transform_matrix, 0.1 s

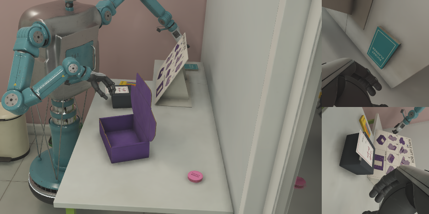R 412 -108 126, 61 8 -79, -2 100 8, 29, tips 15 25 125, 21 68 126, 5 69 125. L 344 750 127, 12 81 -57, -77 44 46, 29, tips 15 -25 124, 21 -68 126, 4 -69 125. Base. Camera 1429 -1362 933, -45 76 -47, 85 53 5
right matrix: -0.791 -0.024 0.612 0.412 0.033 0.996 0.081 -0.108 -0.611 0.084 -0.787 0.126; gripper: 0.029; thumb: 0.015 0.025 0.125; index: 0.021 0.068 0.126; middle: 0.005 0.069 0.125
left matrix: -0.627 -0.769 0.123 0.344 -0.383 0.442 0.811 0.750 -0.678 0.462 -0.571 0.127; gripper: 0.029; thumb: 0.015 -0.025 0.124; index: 0.021 -0.068 0.126; middle: 0.004 -0.069 0.125
base: 0.000 0.000 0.000

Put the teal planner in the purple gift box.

right gripper: 0.028; index: 0.021 0.068 0.125; middle: 0.005 0.068 0.125
left matrix: -0.646 -0.763 -0.018 0.347 -0.455 0.366 0.812 0.788 -0.613 0.533 -0.583 0.124; thumb: 0.015 -0.026 0.124; middle: 0.004 -0.068 0.125
